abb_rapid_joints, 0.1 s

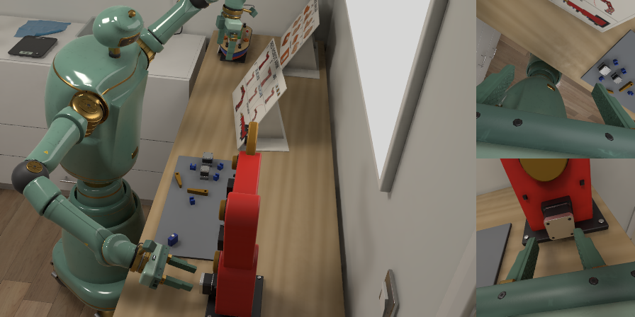R joints 71 94 -83 84 10 20 -111, 551 -612 55, 93 12 -34, 12 -99 -1, 51. L joints 149 32 -102 83 -103 146 -154, 440 176 342, -14 -2 -99, 48 -88 -5, 110. Torso joints 242. Base. Camera 808 -1513 1128, -14 80 -59, 97 21 6
T_ROB_R: MoveAbsJ [71.1,94.1,-83.3,83.6,9.7,20.4,-111.4], vmax, fine, tool0;
T_ROB_R: g_MoveTo 50.5;
T_ROB_L: MoveAbsJ [149.0,31.9,-101.6,83.1,-102.7,146.1,-153.7], vmax, fine, tool0;
T_ROB_L: g_MoveTo 110.0;
Set_torso [242.4];
Set_base [0.0,0.0,0.0];

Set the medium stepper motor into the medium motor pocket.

T_ROB_R: MoveAbsJ [56.1,96.9,-65.3,88.7,-26.9,18.6,-72.8], vmax, fine, tool0;
Set_base [-0.1,0.1,0.0];
